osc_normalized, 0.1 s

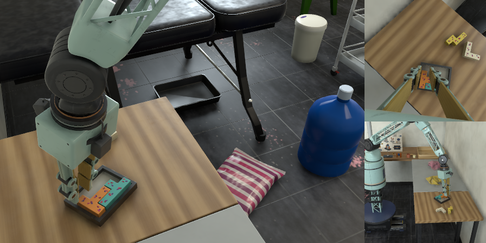R 807 -535 867, 14 -21 -97, -81 -58 0, 28. Camera 807 31 1487, -30 -70 -65, -92 39 -1

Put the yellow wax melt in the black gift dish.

[0.004, -0.100, 0.024, 0.002, 0.007, 0.125, 0.35]
